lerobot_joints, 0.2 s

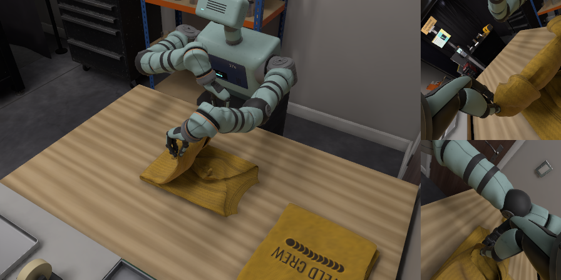R joints 114 18 -49 80 125 -100 24, 446 170 196, 1 -9 -100, -9 99 -9, 1, tips 12 26 105, 18 39 105, 4 41 105. L joints 103 35 -6 36 125 -140 -10, 685 192 196, 1 -7 -100, -9 99 -7, 0, tips 13 -31 105, 17 -45 104, 2 -43 107. Torso joints 111. Base. Camera 1280 739 923, -62 -45 -65, -59 81 1
{"right_j1.pos": 113.9, "right_j2.pos": 17.5, "right_j3.pos": -48.9, "right_j4.pos": 80.3, "right_j5.pos": 125.4, "right_j6.pos": -100.1, "right_j7.pos": 24.1, "right_grip.pos": 2, "right_thumb_x.pos": 12.0, "right_thumb_y.pos": 26.2, "right_thumb_z.pos": 105.1, "right_index_x.pos": 17.9, "right_index_y.pos": 39.3, "right_index_z.pos": 104.6, "right_middle_x.pos": 4.4, "right_middle_y.pos": 41.0, "right_middle_z.pos": 105.0, "left_j1.pos": 102.5, "left_j2.pos": 35.3, "left_j3.pos": -6.2, "left_j4.pos": 36.0, "left_j5.pos": 124.8, "left_j6.pos": -139.6, "left_j7.pos": -9.7, "left_grip.pos": 0, "left_thumb_x.pos": 12.7, "left_thumb_y.pos": -31.2, "left_thumb_z.pos": 105.1, "left_index_x.pos": 16.9, "left_index_y.pos": -45.2, "left_index_z.pos": 104.4, "left_middle_x.pos": 2.3, "left_middle_y.pos": -42.6, "left_middle_z.pos": 107.1, "t1.pos": 111.1, "forward.pos": 0.0, "left.pos": 0.0, "turn_left.pos": 0.0}

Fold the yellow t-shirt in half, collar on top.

{"right_j1.pos": 113.6, "right_j2.pos": 18.0, "right_j3.pos": -48.8, "right_j4.pos": 80.8, "right_j5.pos": 125.5, "right_j6.pos": -100.1, "right_j7.pos": 24.1, "right_grip.pos": 0, "right_thumb_x.pos": 17.0, "right_thumb_y.pos": 60.6, "right_thumb_z.pos": 88.4, "right_index_x.pos": 14.6, "right_index_y.pos": 19.1, "right_index_z.pos": 92.5, "right_middle_x.pos": 4.2, "right_middle_y.pos": 31.3, "right_middle_z.pos": 99.3, "left_j1.pos": 102.8, "left_j2.pos": 35.0, "left_j3.pos": -6.4, "left_j4.pos": 35.7, "left_j5.pos": 124.4, "left_j6.pos": -139.4, "left_j7.pos": -9.8, "left_grip.pos": 0, "left_thumb_x.pos": 16.8, "left_thumb_y.pos": -64.2, "left_thumb_z.pos": 87.3, "left_index_x.pos": 16.4, "left_index_y.pos": -27.7, "left_index_z.pos": 95.3, "left_middle_x.pos": 4.9, "left_middle_y.pos": -28.2, "left_middle_z.pos": 98.8, "t1.pos": 111.1, "forward.pos": -1.2, "left.pos": 15.2, "turn_left.pos": 0.0}
